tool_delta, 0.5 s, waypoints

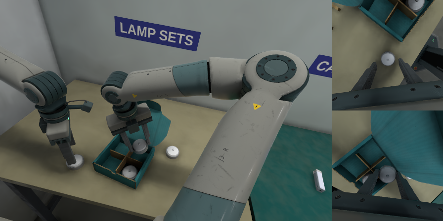R -36 491 388, 22 97 9, 89 -24 40, 56. L -265 511 348, 0 100 1, 41 0 -91, 70. Camera 585, 8 63 77, 99 -13 0

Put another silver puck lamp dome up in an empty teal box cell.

R499494534504501499499 L500500548500499500497
